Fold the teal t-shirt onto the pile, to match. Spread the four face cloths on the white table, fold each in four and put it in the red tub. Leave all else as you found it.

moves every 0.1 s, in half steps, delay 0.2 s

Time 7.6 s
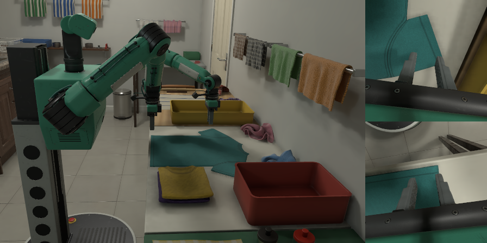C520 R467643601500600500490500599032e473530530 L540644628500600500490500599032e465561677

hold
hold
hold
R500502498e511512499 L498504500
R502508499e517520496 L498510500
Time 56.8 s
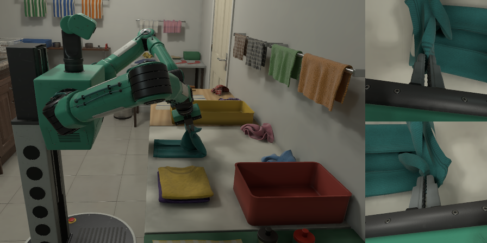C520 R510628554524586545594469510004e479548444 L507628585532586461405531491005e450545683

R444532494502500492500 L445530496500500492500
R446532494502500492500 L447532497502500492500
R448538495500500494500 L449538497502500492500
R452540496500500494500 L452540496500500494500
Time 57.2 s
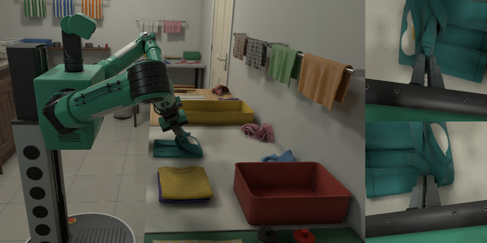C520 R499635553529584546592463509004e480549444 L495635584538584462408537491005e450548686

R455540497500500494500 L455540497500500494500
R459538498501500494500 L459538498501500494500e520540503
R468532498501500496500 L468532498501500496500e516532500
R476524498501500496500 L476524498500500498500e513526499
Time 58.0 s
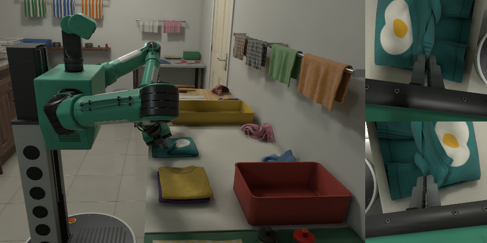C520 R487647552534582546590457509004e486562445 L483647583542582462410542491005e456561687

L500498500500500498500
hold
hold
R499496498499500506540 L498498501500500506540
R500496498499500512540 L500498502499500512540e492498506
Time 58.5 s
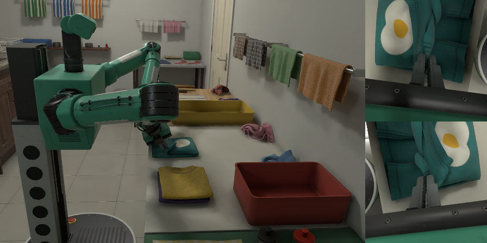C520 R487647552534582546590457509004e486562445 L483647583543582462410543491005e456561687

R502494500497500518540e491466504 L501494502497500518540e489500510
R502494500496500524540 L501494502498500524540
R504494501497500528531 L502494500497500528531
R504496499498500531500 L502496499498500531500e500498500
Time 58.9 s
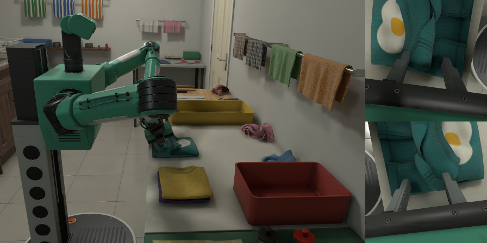C520 R487646552523587544595470510075e484556446 L484647584532586461405531491075e454559688

R506498500496500530500 L506496500498500531500
R506500501496500532500 L506500501496500532500e505522503
R506500501496500532500e509520498 L506500501496500532500
R502500499498500532500 L502502500498500532500
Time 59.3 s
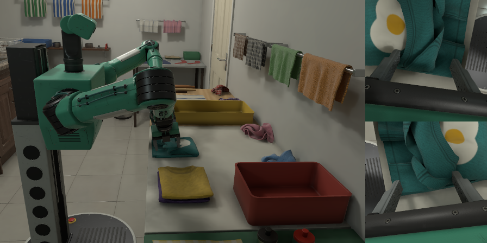C520 R489646552503591542599492510085e484553447 L485646584512590459401508490085e454559688

R492502498498500532500 L492504498498500531500
R482506497496500530500 L480506497496500530500
R468506498497500520500 L468504496497500522500
R455502497499500510500e500504500 L457504497499500512500
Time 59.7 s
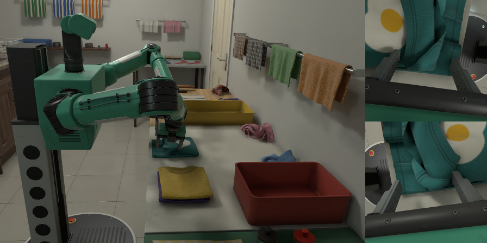C520 R488647552481590540598516510085e486561446 L484647584491590457402485490085e456565688

R446500494501500504500e496492499 L446502494
R440500493 L440500493
R438502492 L437500494
R438502492 L437502494e493490502
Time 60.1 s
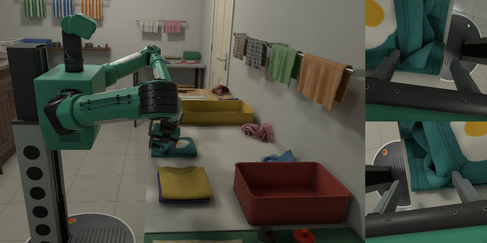C520 R477648551477589540597521510085e485559445 L473648583486589456403480490085e455565689

R434502493 L434502493e496488499
R434500491 L434502493e498490500
R454490494 L453490496500500498500e496488501
R478480498499500498500 L478478498501500496500e491484502
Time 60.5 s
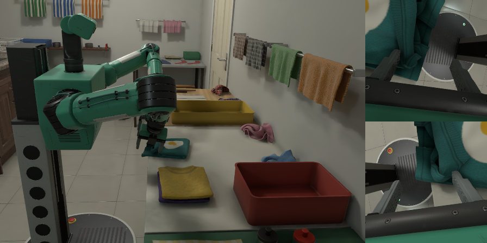C520 R464648549477589540597520510085e484555446 L460648581486589456403480490085e454562690

R494464499500500494500 L494464499500500494500e484478504
R504454499501500490500 L504456499500500492500
R518458503502500486500 L518460501501500488500
R530474504502500484500 L532472502502500484500
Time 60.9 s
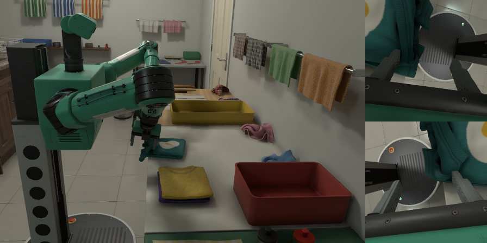C520 R462641549481590540598516510085e481550445 L458642581490590456402484490085e451558690

R546484506502500484500 L547482504503500482500
R554488506502500484500e494490500 L553488503502500484500
R550492505502500486500 L548494504501500488500
R536496503501500490500 L538496504501500490500
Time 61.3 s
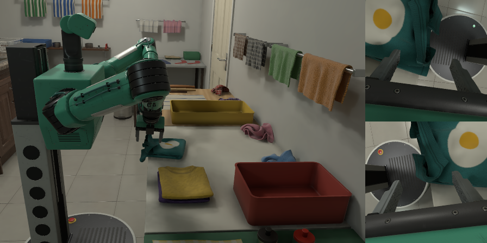C520 R471637550492591542599504510085e479546444 L467638582501591458401496490085e449555690

R520498503 L520496503e500496498
hold
hold
hold
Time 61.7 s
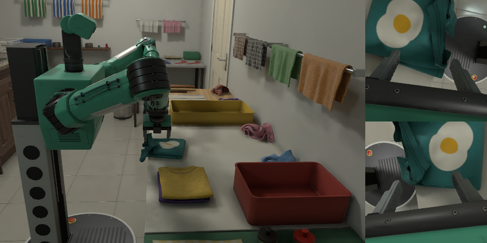C520 R477637551496591542599500510085e479546445 L473637583505591458401500490085e449554690

hold
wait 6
R508500500500500500493 L513500497500500500493
R519500499 L530500497
R529504499500500500493 L542504496
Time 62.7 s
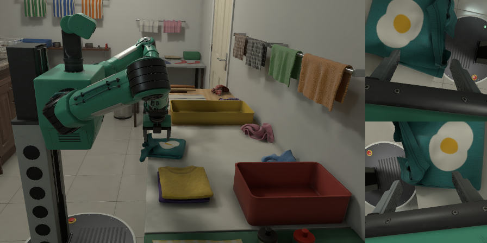C520 R477637551496591542599500510079e479546445 L474637583505591458401500490085e449555690

R535508501 L551508494500500500493
R539514502500500498493 L555514493
R539518502 L555518493500500500493e527514482
R535524501502500500493e513520505 L549522494e525512482
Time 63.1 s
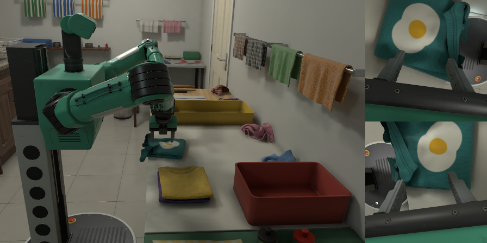C520 R485639551496591542599500510065e481550444 L484639582504591458400500490071e454558688

R532526502e515520508 L543526494500498498493
R527532501500500498493 L534532494
R522536502 L526536494498500500493
R516536500500500500494 L519534497
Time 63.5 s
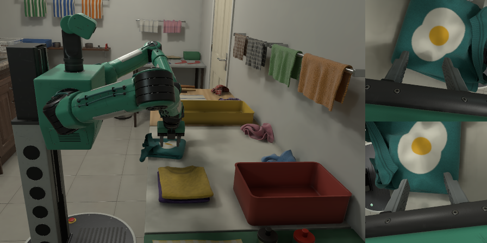C520 R492645551496590542599500510051e483554446 L494645581505591458401500489057e459560684

R510528501 L513528499500500500494
R504514499 L504514499
R498504500 L499504498
hold
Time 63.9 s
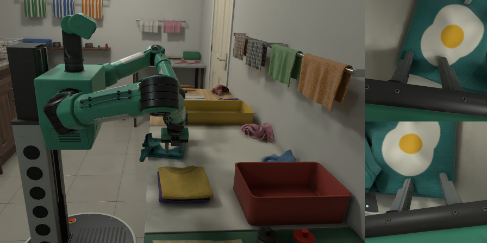C520 R495651551495591542599500511045e486558447 L497651580504591458401500490044e462564682

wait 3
R498500500 L498500500
hold
R498502501 L498502500
hold
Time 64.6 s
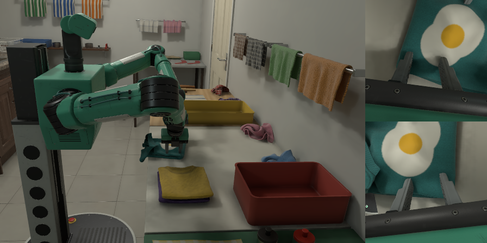C520 R494652551495591542599500510045e486558447 L497652580504591458401500490044e462564682

L499500498
R500500502 L499500498
R498502501
hold
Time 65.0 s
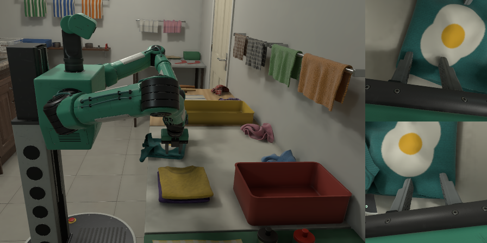C520 R494652552495591542599500510045e486558448 L497652580504591458401500490044e462565682

R498500500
hold
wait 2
R504500501 L504500501
R512500503500498500500 L510500501500498500500
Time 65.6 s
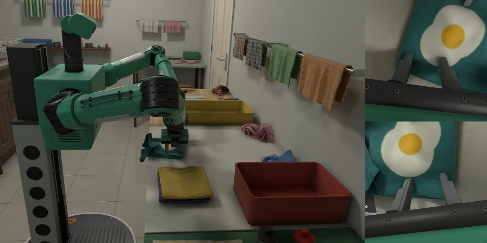C520 R495652552495591542599500510045e486558448 L497652580504591458401500490044e462565682

R524500504500496498500 L520500503500496500500
R533500506500496498500 L528500503500496500500
R538500506500494500500 L532500504500494500500
R542500506500494500500 L534500505500494500500
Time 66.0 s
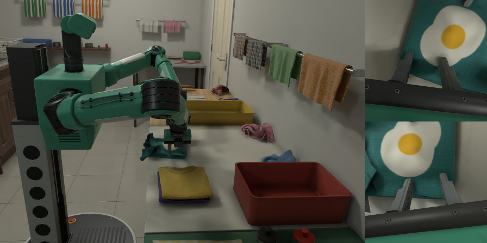C520 R499653553495590542599500513045e487561448 L501652580505591458401500488044e463566682

R544500507500494500500 L537500507500494498500
R543500509500494498500 L537500507500494498500
R544500507500494498500 L538500506500494500500
R544500507 L538500506500494500500
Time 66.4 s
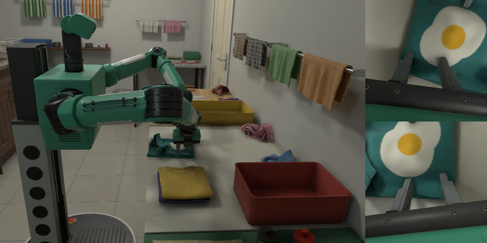C520 R509653554492590542598500518045e489565450 L509653582507591458401500483044e464567681

R546500507500496500500 L538500506500492500500
R543500509498494500500 L536500505
R543500509500494498500 L536500505500494500500
R544500507500494498500 L538500506500492498500
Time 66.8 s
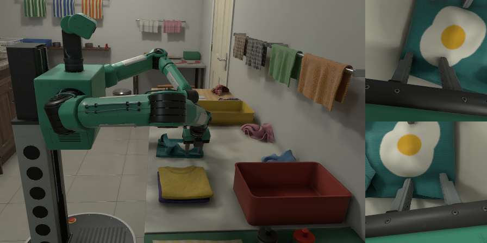C520 R518653556491591541598500521045e492569453 L518653583509591459402500479044e466569679

R542502506500494498500 L536498505500494498500
R539502508500494500500 L533498506500494500500
R532500506500496500500 L528500505
R524500504 L520500503498496500500
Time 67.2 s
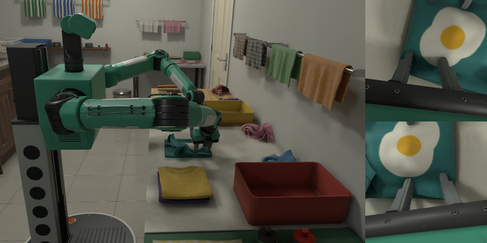C520 R527653558489590541597500526045e494573456 L526653585511591459403500474044e468570678

R512502503500498498500 L510498501
L504498501
R500500500
hold
